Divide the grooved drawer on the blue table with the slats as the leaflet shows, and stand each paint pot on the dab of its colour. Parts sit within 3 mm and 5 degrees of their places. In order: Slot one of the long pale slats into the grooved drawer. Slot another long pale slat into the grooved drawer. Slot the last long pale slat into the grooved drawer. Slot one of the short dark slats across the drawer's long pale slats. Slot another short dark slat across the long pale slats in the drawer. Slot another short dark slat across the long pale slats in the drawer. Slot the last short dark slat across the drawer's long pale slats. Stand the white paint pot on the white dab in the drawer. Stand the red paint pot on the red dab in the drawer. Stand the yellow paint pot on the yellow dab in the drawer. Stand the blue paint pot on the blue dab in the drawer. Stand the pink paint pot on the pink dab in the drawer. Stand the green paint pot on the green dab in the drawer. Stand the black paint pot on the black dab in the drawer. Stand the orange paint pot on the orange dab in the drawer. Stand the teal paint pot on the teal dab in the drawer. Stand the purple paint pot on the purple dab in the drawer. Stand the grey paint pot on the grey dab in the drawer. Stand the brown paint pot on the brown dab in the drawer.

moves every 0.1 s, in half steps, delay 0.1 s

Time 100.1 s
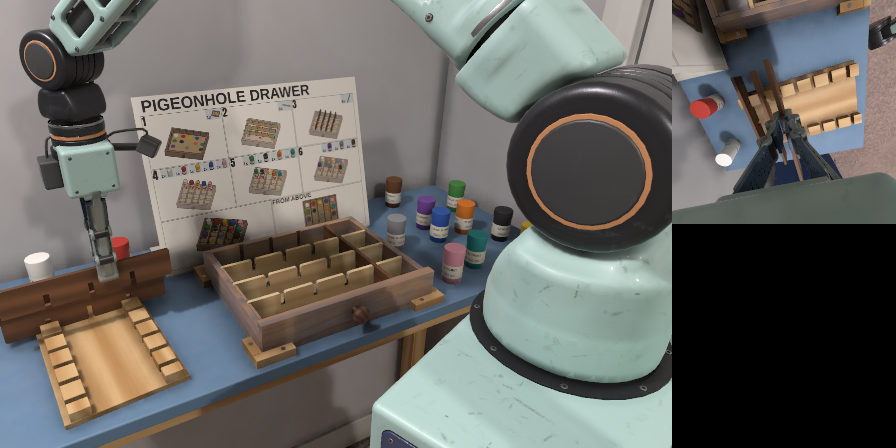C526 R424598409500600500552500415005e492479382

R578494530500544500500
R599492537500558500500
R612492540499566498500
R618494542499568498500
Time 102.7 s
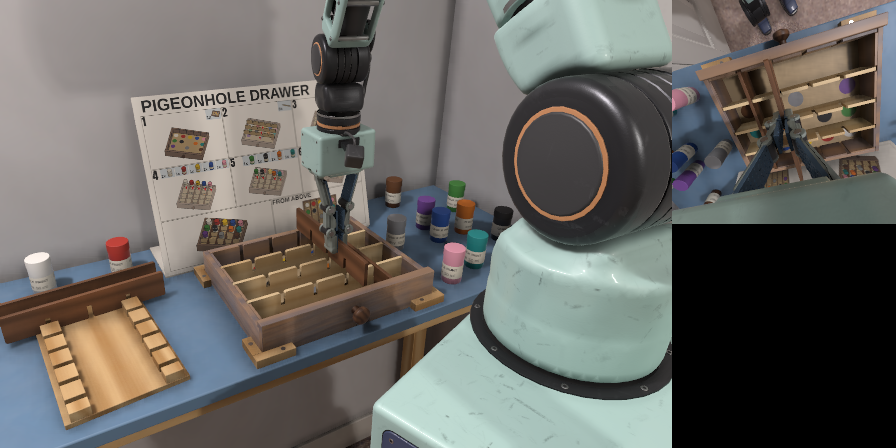C526 R503602437500600501414500449005e522462387

R502508496
R501514497
R500520500
R500520500
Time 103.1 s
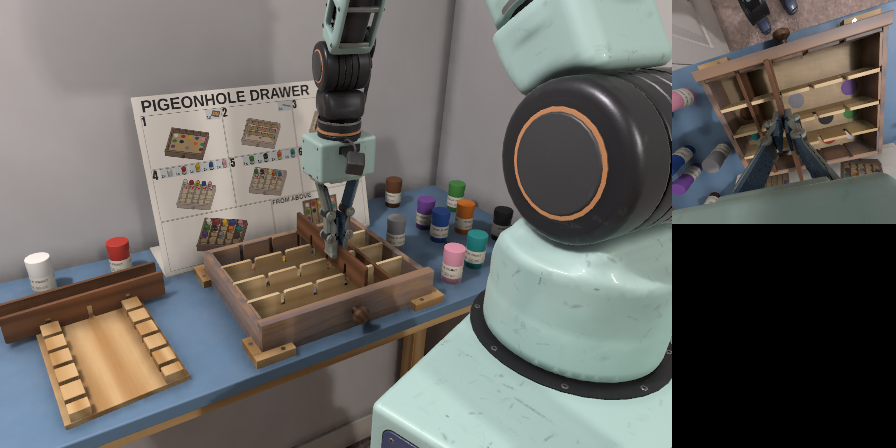C526 R503604437500600501414500449005e521463388

R500512500
hold
hold
R500506500
R500514500
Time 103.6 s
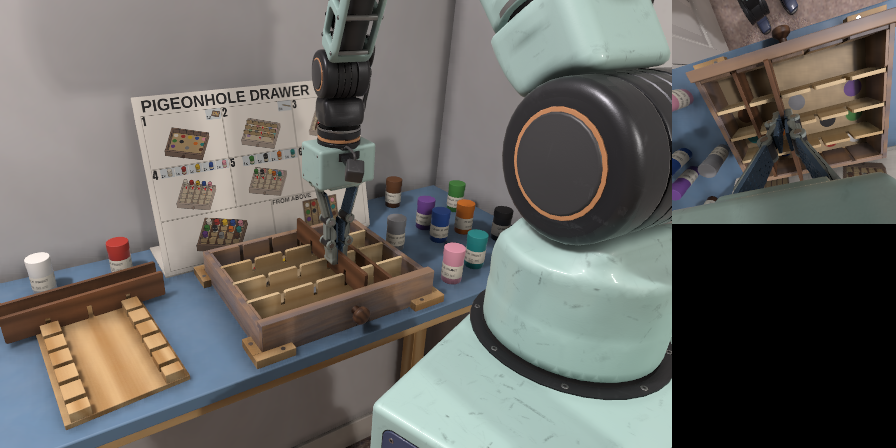C526 R503606437500600501414500449005e521464389

R500526500
R500532500
R500530500
R500520500
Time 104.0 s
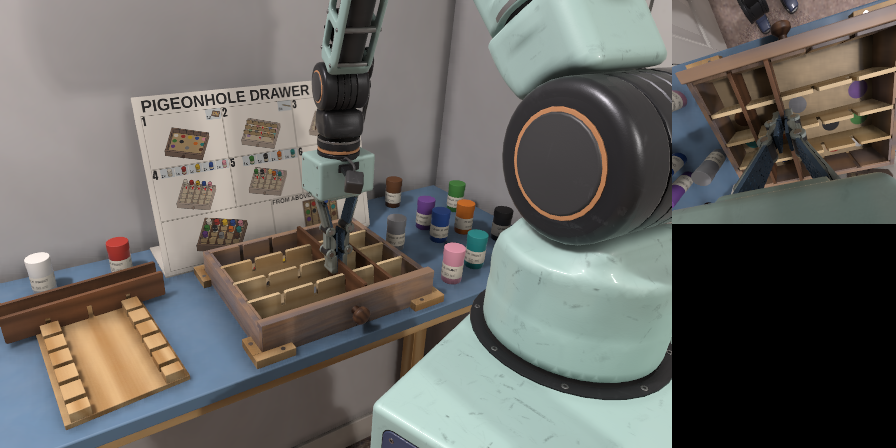C526 R503612437500600501414500449005e519468393

hold
hold
R500506500500500500518
hold
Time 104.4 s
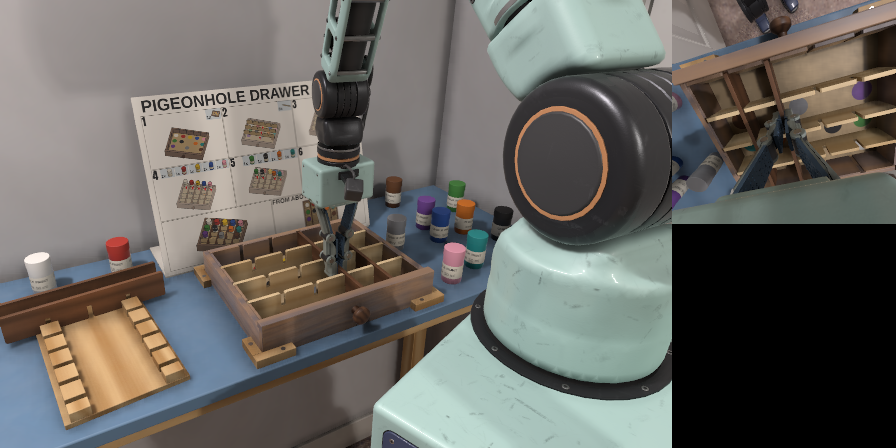C526 R503613437500600501414500449005e519469393

hold
hold
R500498500
R498488501
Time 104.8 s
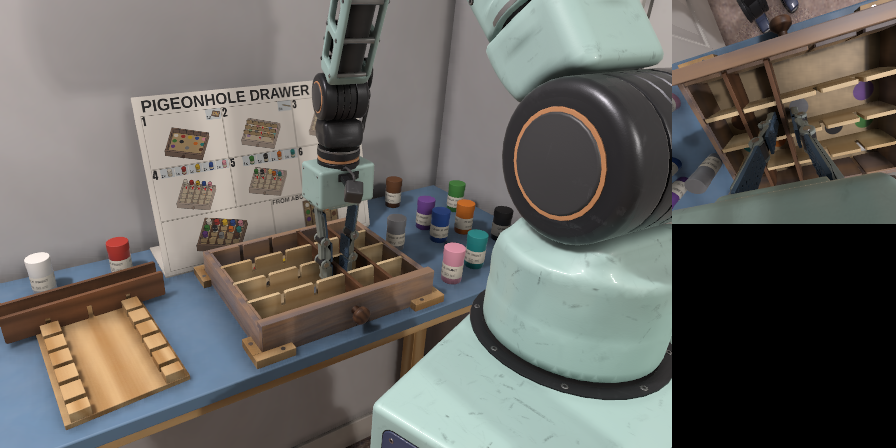C526 R503614437500600500414500449024e519469393

R498472501
R495446499500498500500
R486426497500492500500
R459424490500476500500
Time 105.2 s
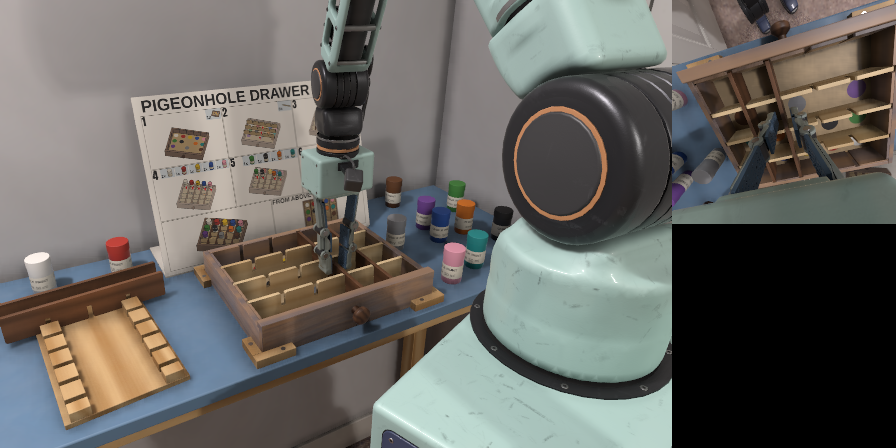C526 R502605437500600501415500447024e521462387

R426438481500460500500
R400462476499446498500
R388482471499438498500
R382496470498436501500
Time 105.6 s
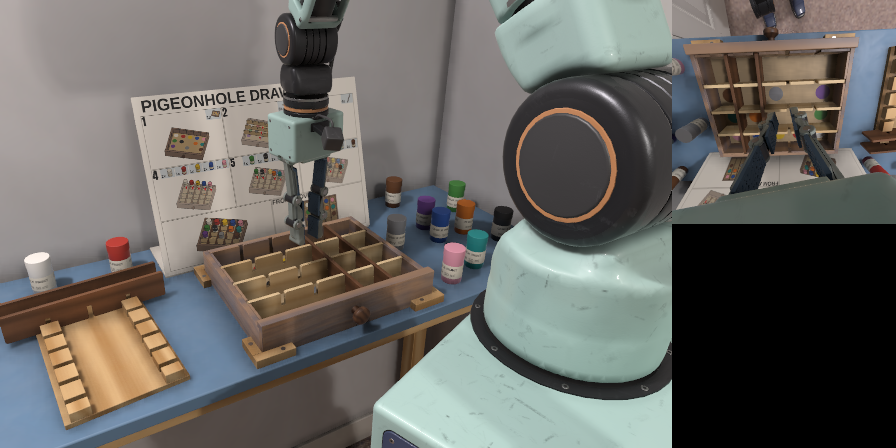C526 R485593433500600501437501423024e516460381

R382500470498436501500
R382502470500436500500
R379502469501436502500
R382500470499436503500
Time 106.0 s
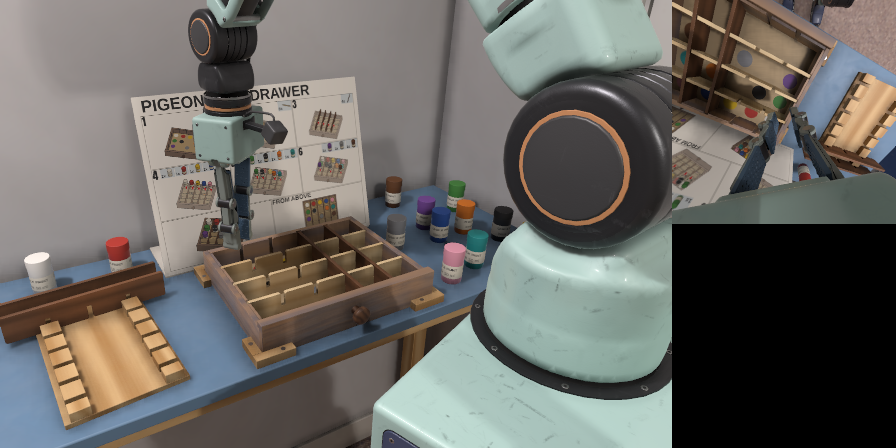C526 R459593426501600500481500402024e507466382

R382500470498434501500
R382502470500436500500
R385504471501438502500
R396510474499444503500
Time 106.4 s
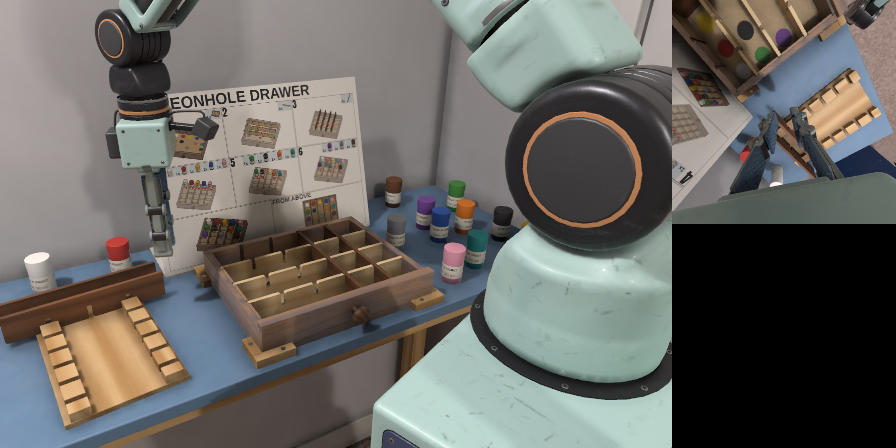C526 R433593420501600500530500404024e495477384

R413518479499452503500
R443526487501470502500
R471530494501486502500
R490526499
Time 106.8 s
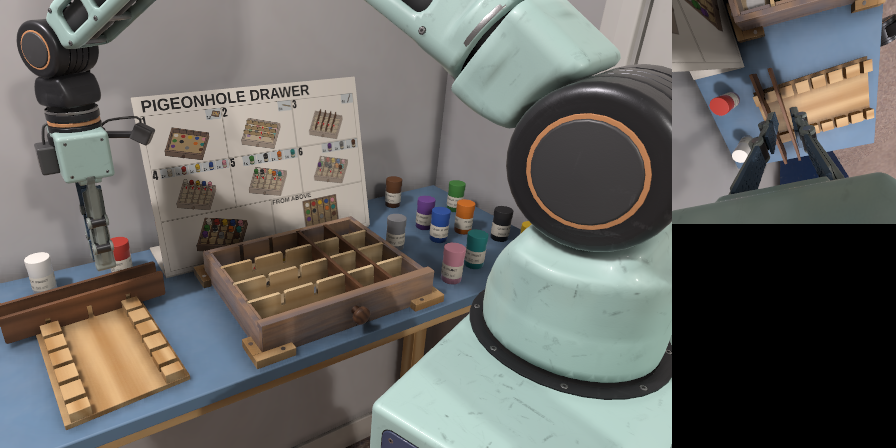C526 R417598416501600500557499418024e487488385

R498514501
R502506499499500503500
hold
hold
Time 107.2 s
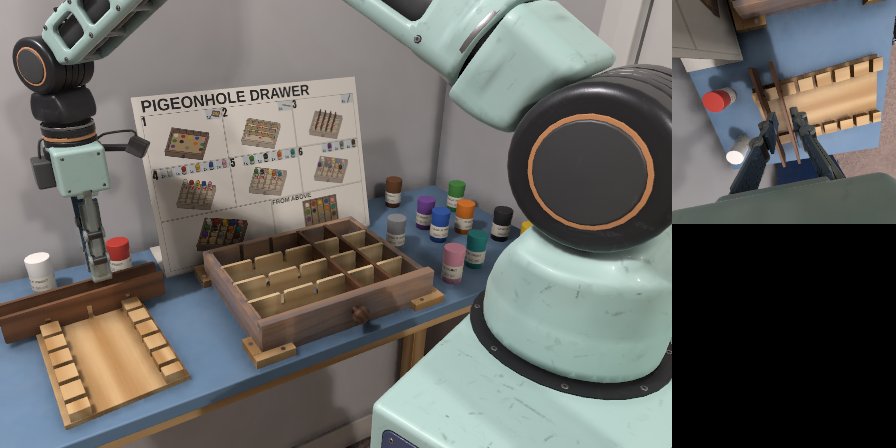C526 R416601415500600500558500419024e487488385

hold
R500510500
R500522500
R500538500
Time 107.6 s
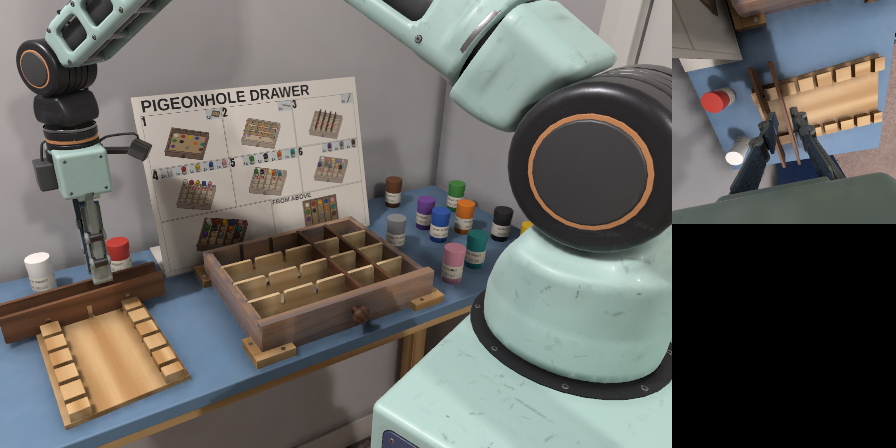C526 R416603416500600499558500418024e486490385

R499546498502500499500
R499540498
R500524500500500500490
R501512502
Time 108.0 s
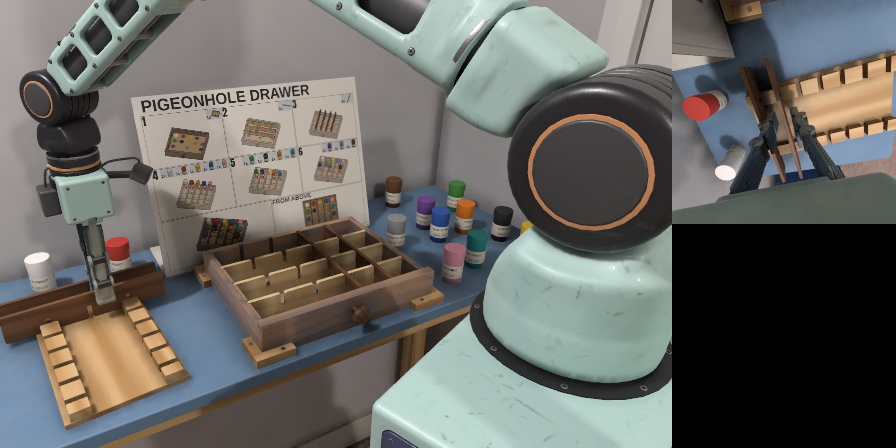C526 R416611415501600500558500419021e484494386

R500506500
R500504500
hold
R500500500500500500486
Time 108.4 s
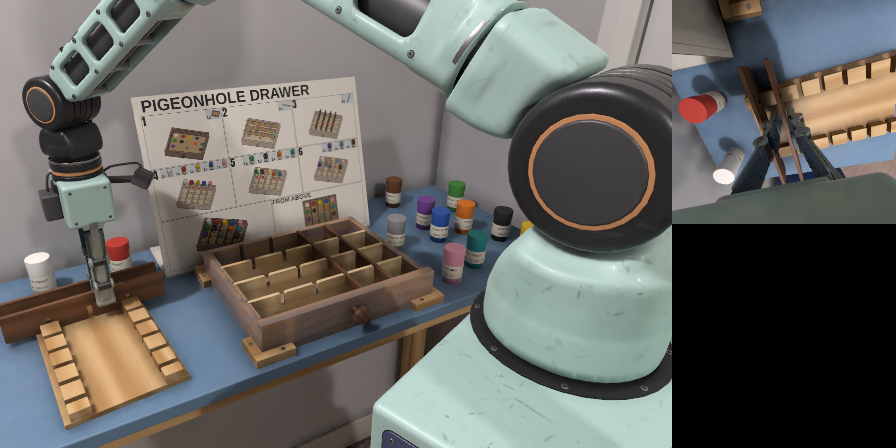C526 R416612415500600500558500419014e484495386

R500500500
hold
hold
hold
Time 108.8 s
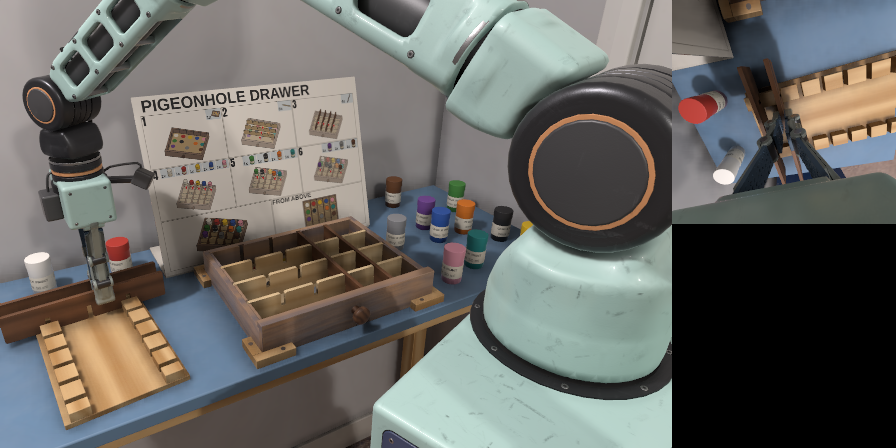C526 R416612415500600500558500419005e484495386

hold
hold
hold
R500488500
R500472500
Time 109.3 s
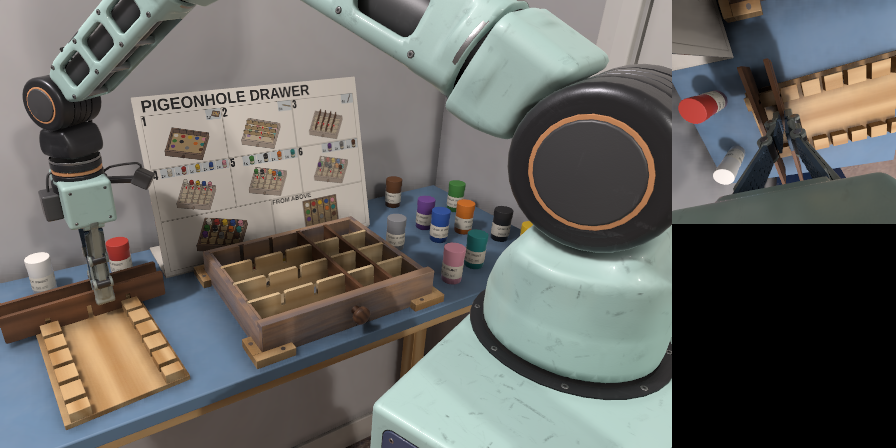C526 R416611415500600500558500419005e484494386

R500450500
R500436500
R500446500
R500466500
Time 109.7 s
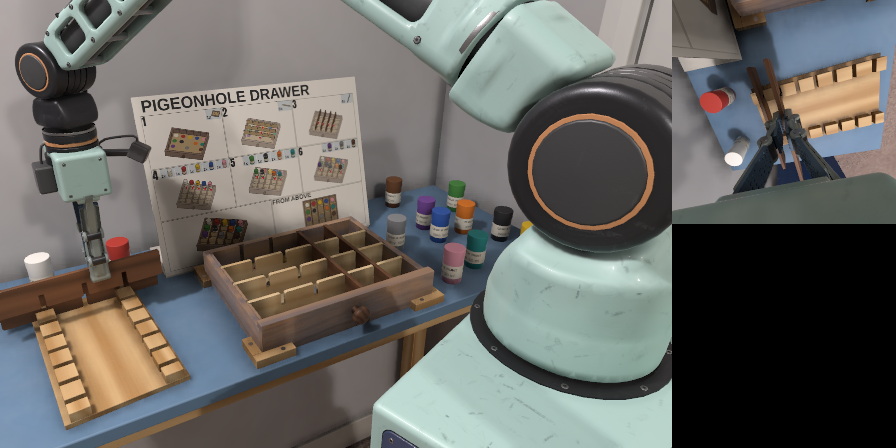C526 R416600415500600500558500418005e487488385

R500484500
R500494500
hold
hold
R513500502500508500500
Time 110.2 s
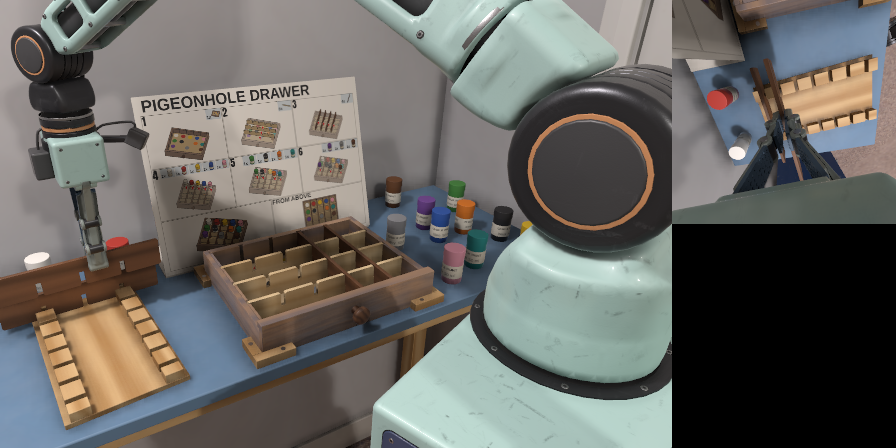C526 R416598415500600500558500418005e487487384

R532498507500520500500
R562494514500538500500
R587492518500556500500
R610492521500568500500
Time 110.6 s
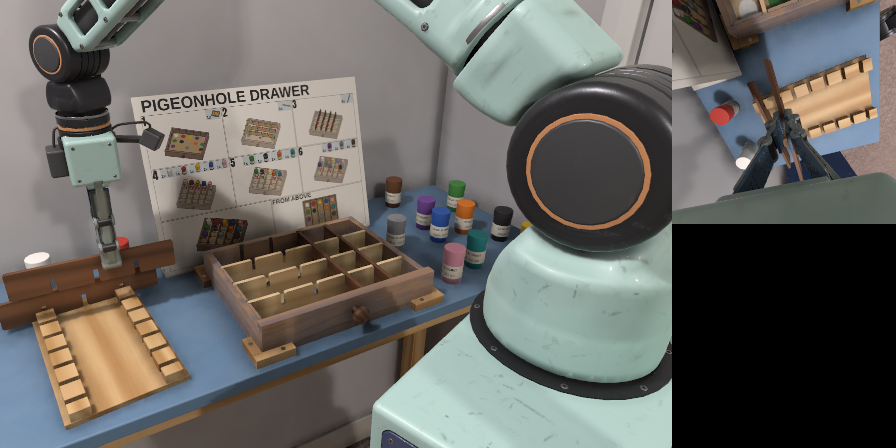C526 R426597417500600500539500408005e494478384

R621492523499576498500
R628494527499580498500
R629496528499582498500
R628498527499582498500
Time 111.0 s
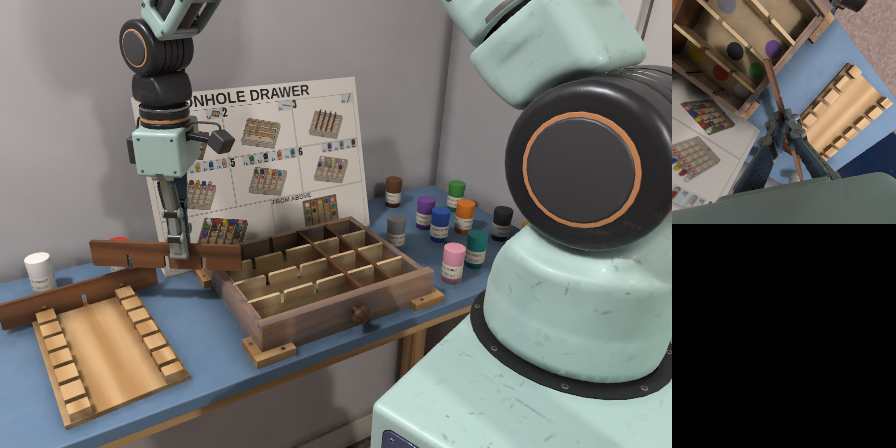C526 R452596423499600500482500402005e506466381

R626500525499580498500
R619502524499574498500
R611504522499570498500
R586508519499554498500
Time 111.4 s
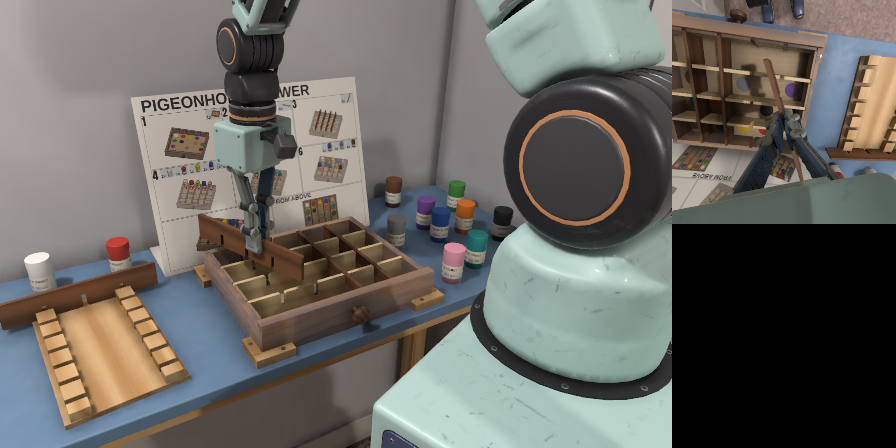C526 R480596428499600500430499429005e515460380

R557510513499536498500
R530510508501520497500
R513510502501508497500
hold
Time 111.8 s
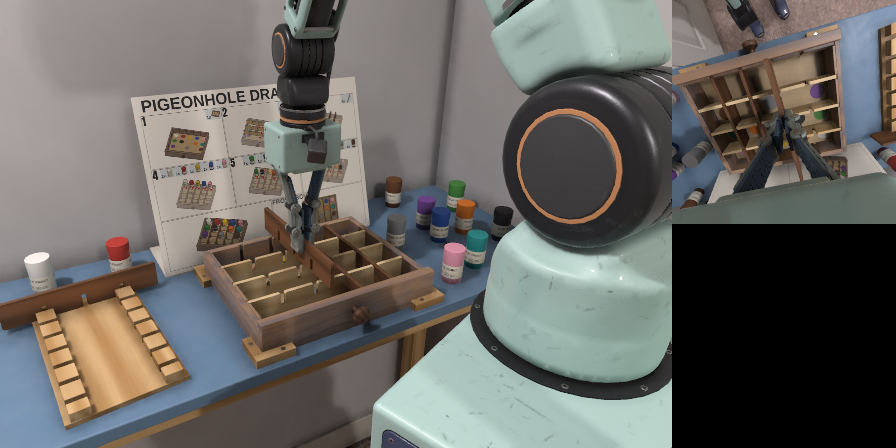C526 R491598430500600500414500448005e517460381

hold
hold
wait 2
R500502500
R500504500501500502500
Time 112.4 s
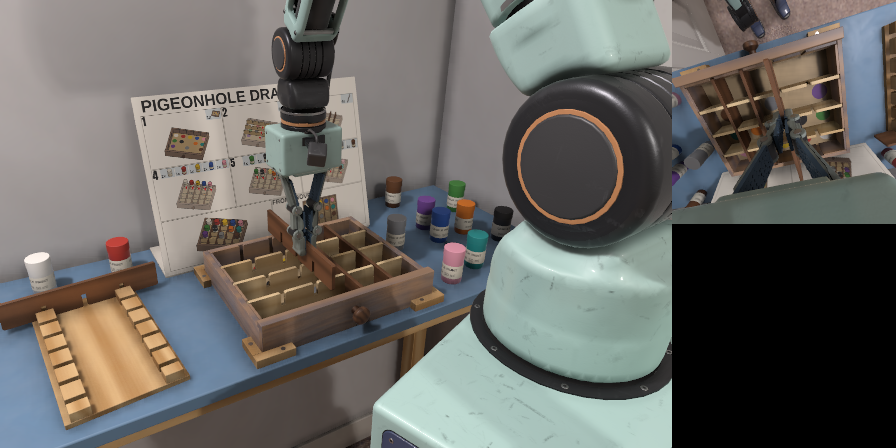C526 R491599430500600500414500448005e516460381

R500510500
R502514499
R502512496
R501508495
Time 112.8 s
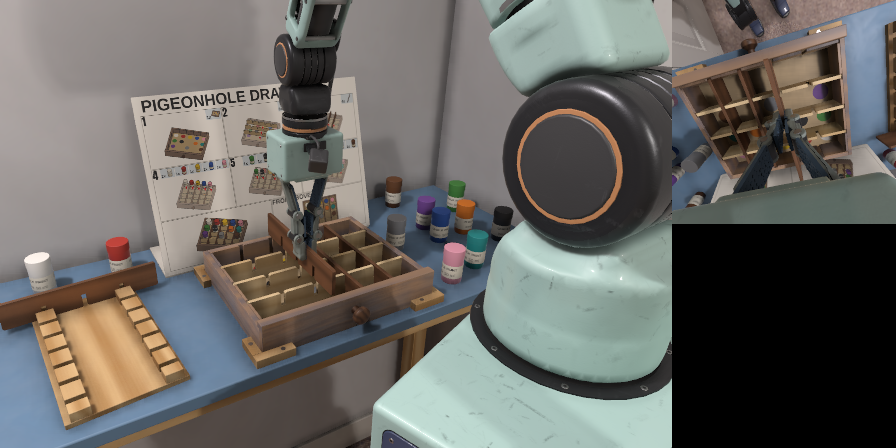C526 R491601430500600501414500448005e516461383

R502510496
R501516497
R500518500
R498518501
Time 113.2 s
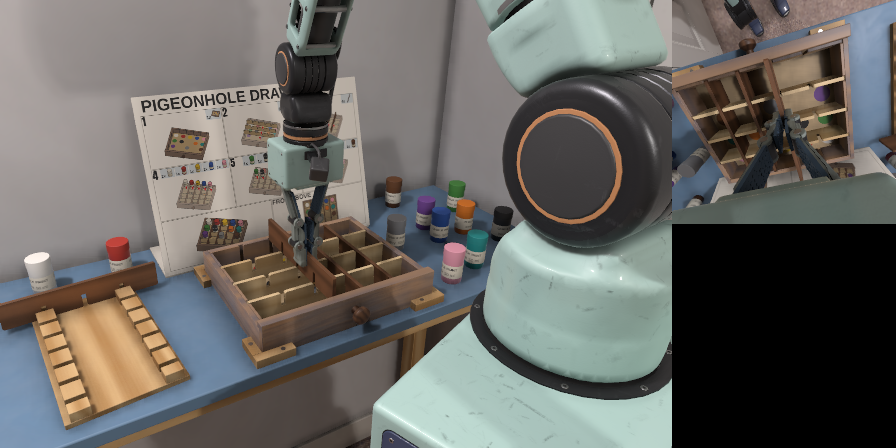C526 R491604430499600501414500448005e515463384

R498512501
hold
hold
R500506500
R500514500
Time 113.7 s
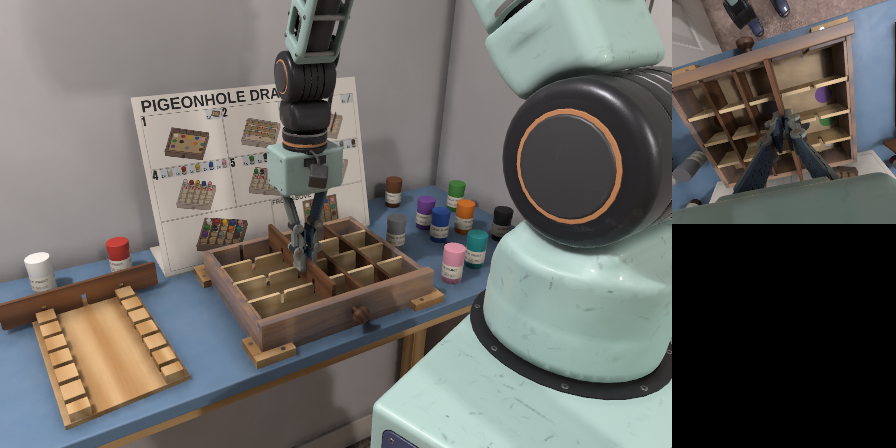C526 R491606430500600501414500449005e514464385

R500526500
R500532500
R500528500
R500518500
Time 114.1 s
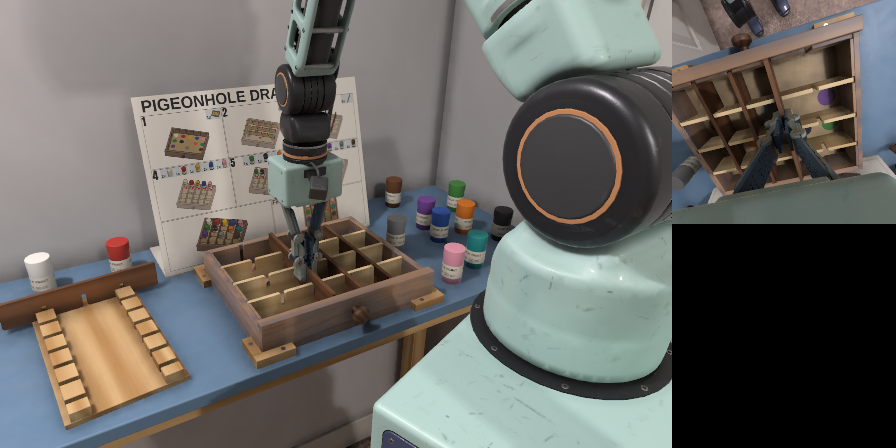C526 R491611430500600500414500448005e513468388

R500508500
hold
hold
R500504500502500499518
hold
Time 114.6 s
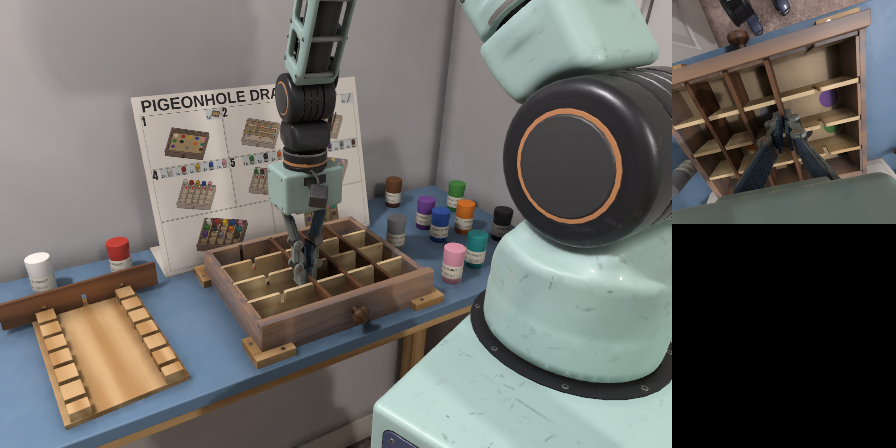C526 R491613430500600501414500448005e512468388

hold
R501500502
hold
hold
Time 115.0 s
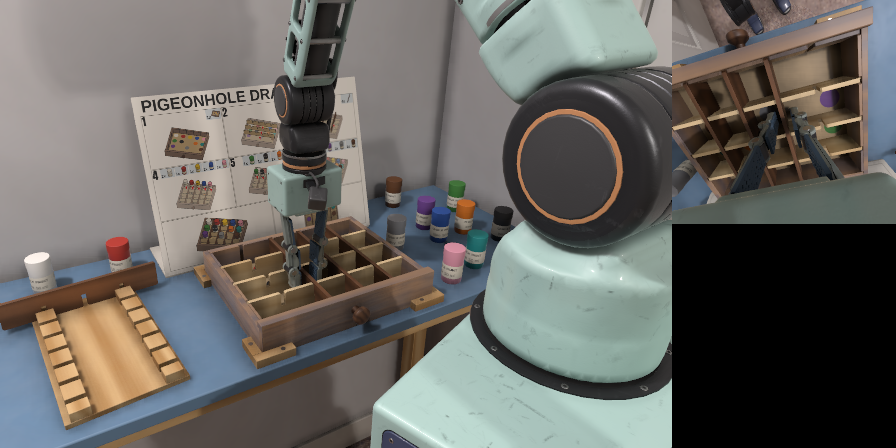C526 R491613430500600501414501448024e512468389

R500494500
R500480500
R496458500
R490432499500496500500
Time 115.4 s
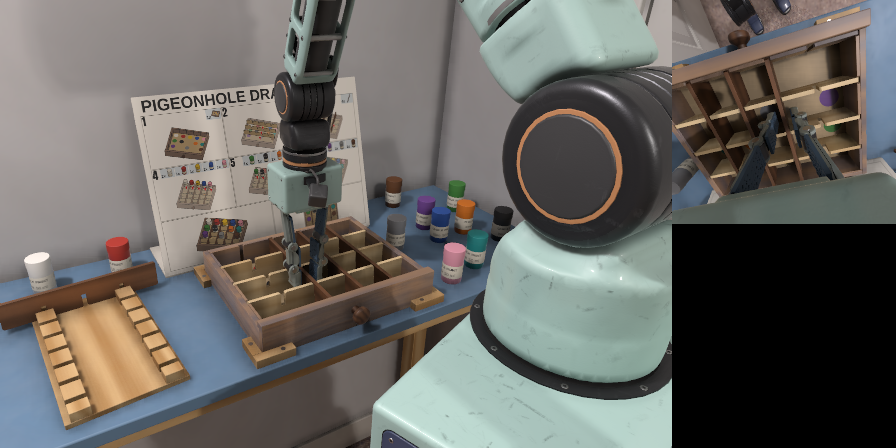C526 R491610430500600501414501448024e513465386

R467422496500480500500
R435432492498460501500
R402452491497442499500
R384476490499432498500
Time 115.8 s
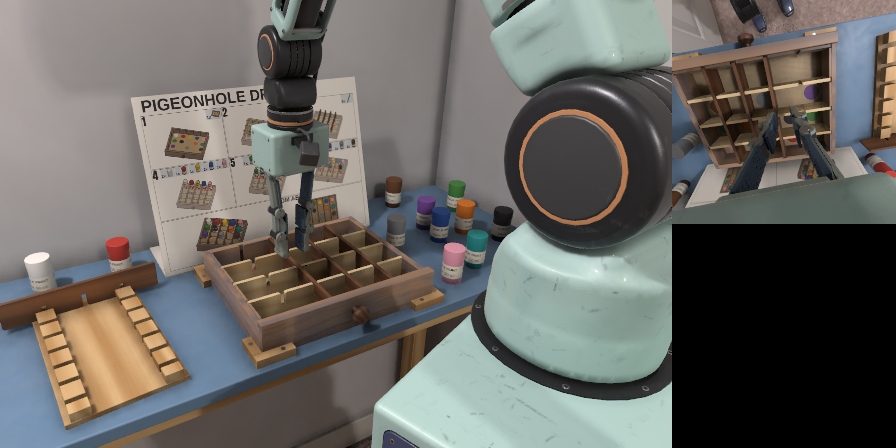C526 R481595429499600501427500432024e514460380

R376494488500428500500
R375500489500426500500
R375500489500424500500
R375500489500426500500
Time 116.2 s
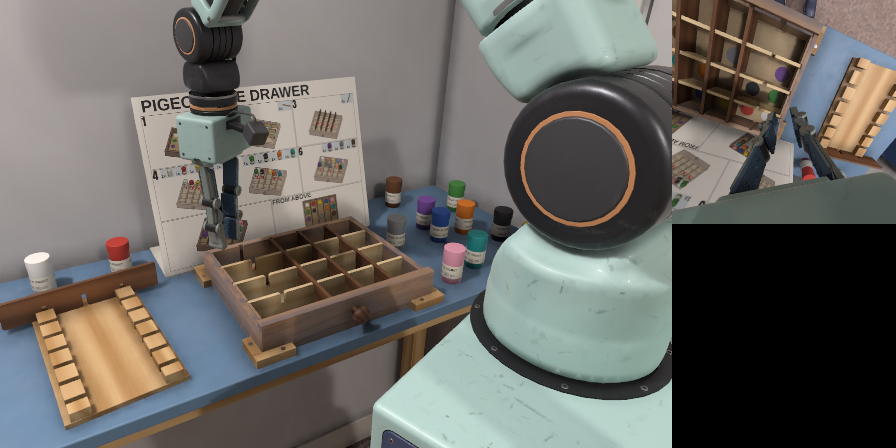C526 R454593427500600500474500403024e503469383

R376502488499428503500
R375502489499426503500
R382506489501430502500
R393514489501438502500
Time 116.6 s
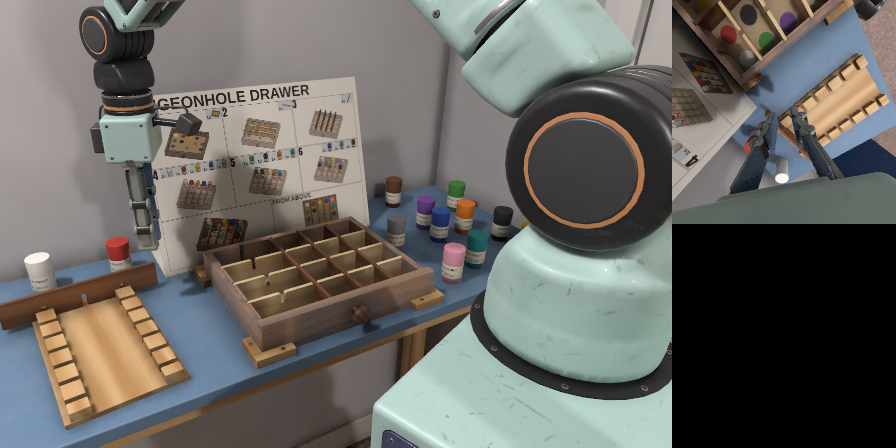C526 R426593424501600500530499405024e491483386

R418522491499452503500
R452530498499472503500
R478530499502486503500
R493520500
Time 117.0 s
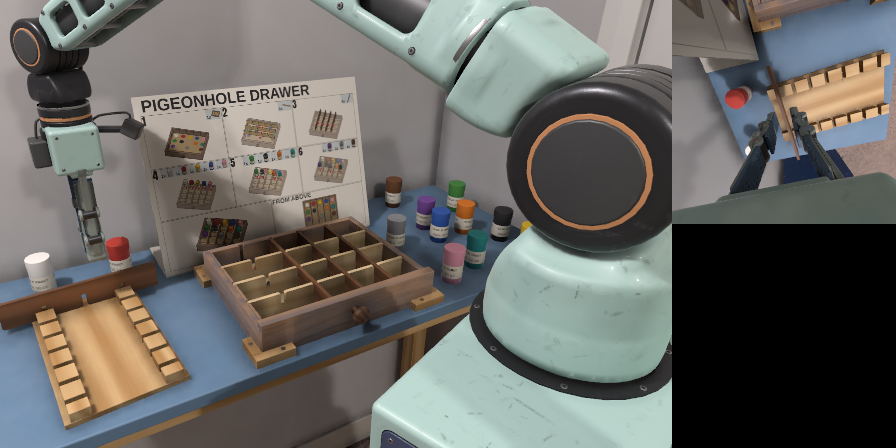C526 R411598423501600499558499418024e483496387

R498510501
hold
hold
hold
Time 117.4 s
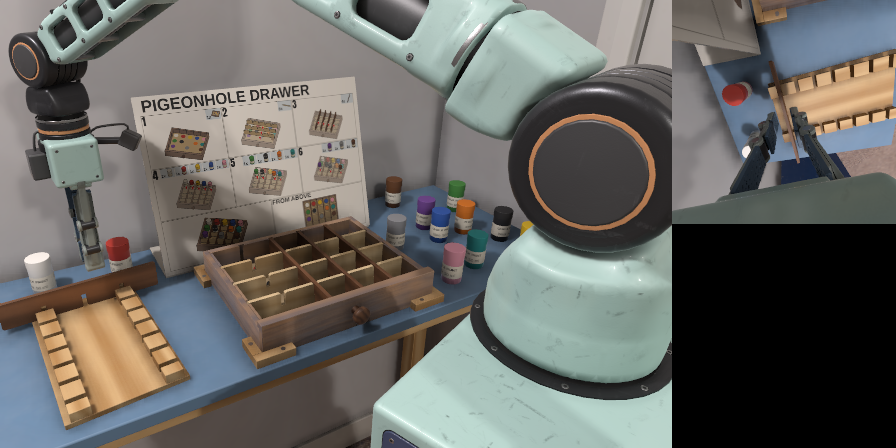C526 R411600423500600500558500419024e483496387

R500510500
R501524502
R501540502
R500548500500502500500
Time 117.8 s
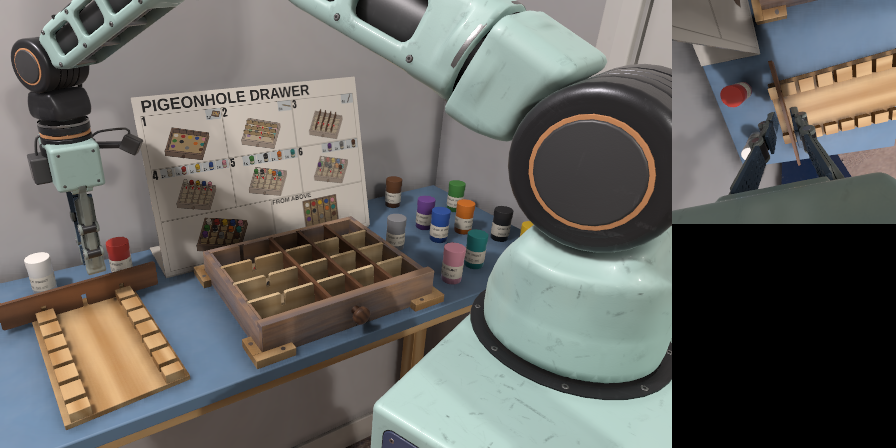C526 R411604423500600500558500419024e483499387

R500542500
R500528500500500500490
R500514500
R500506500
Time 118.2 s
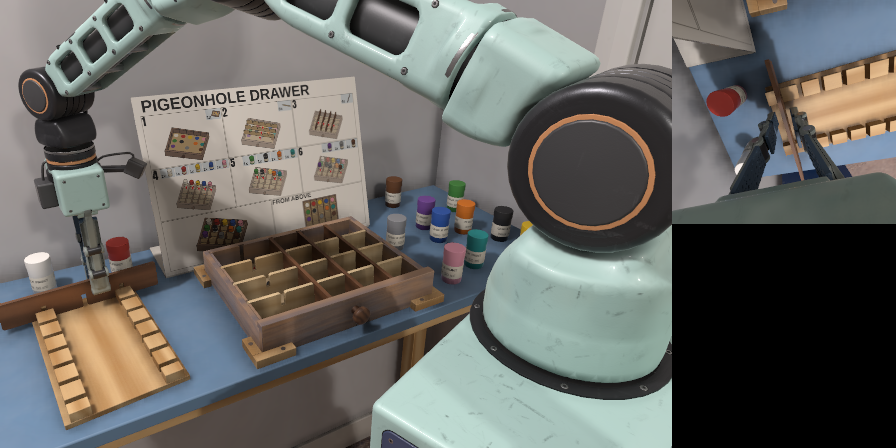C526 R411612423500600500558500418021e481503388

R500502500
hold
R500502500500500500486
hold
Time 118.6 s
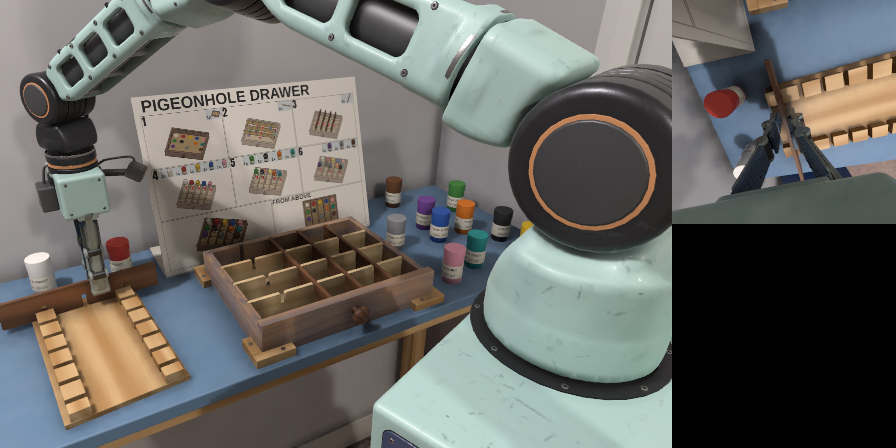C526 R411612423500600500558500418012e481503388

hold
hold
hold
hold
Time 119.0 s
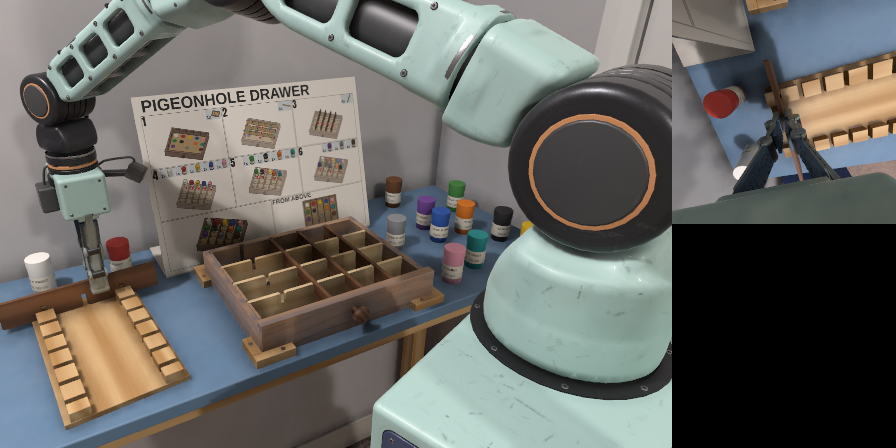C526 R411613423500600500558500418005e481503388

hold
hold
R500486500
R500472500
R500450500
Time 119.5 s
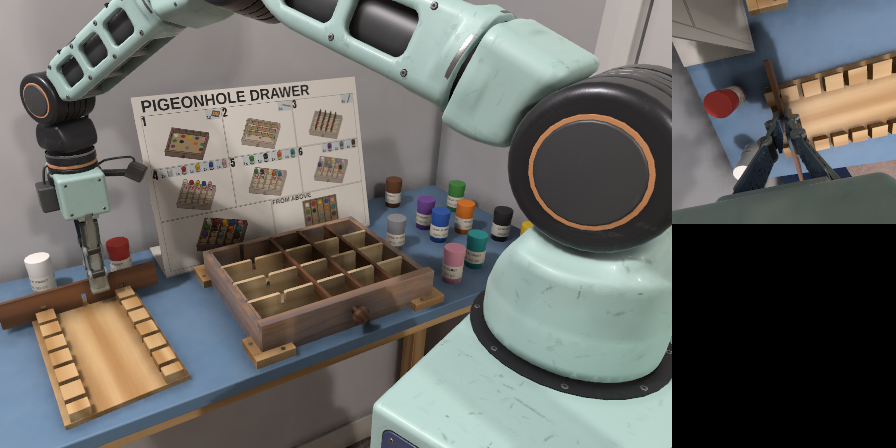C526 R411611423500600500558500418005e482501388

R500438500
R500446500
R500464500
R500484500
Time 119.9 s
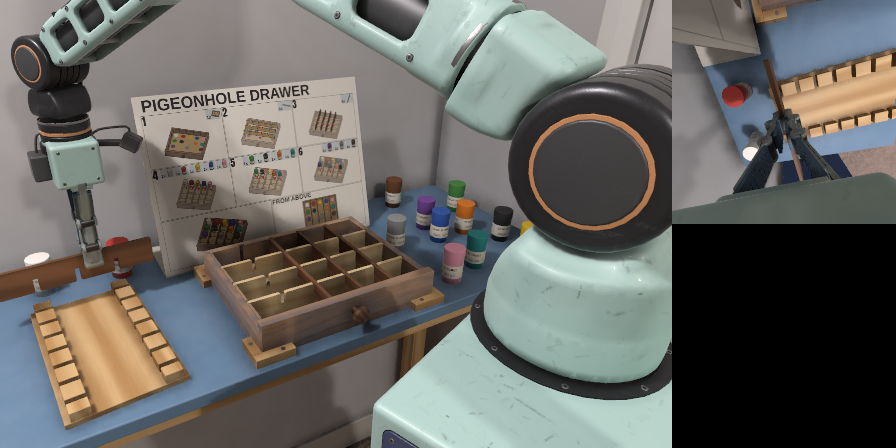C526 R411599423500600500558500418005e484495386

R500494500
hold
hold
R513500499500508500500
